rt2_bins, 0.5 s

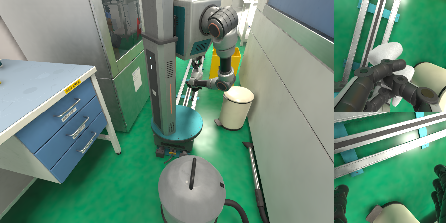R 312 152 325, 26 32 -91, 79 47 39, 126, tips 0 -75 145, 23 74 147, 0 74 147, -23 74 147. L 390 246 535, 20 12 -97, 84 -53 10, 0, tips 0 -2 139, 23 13 140, 0 -13 151, -23 11 140. Base. Camera -556 -813 1165, 39 67 -64, 85 -53 -4

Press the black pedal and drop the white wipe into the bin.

0 128 128 93 128 128 128 0 128 128 128 128 128 128 128 128 128 128 128 128 128 128 92 128 128 128 255 128 128 128 128 128 128 128 128 128 128 128 128 128 128 128
